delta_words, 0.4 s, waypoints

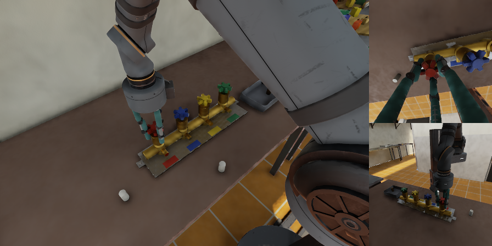R -113 458 376, 0 100 0, 36 0 93, 39. Base. Camera 552, -4 74 67, 100 6 0

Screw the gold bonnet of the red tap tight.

R right 0 cw 9 close 39 B500500500
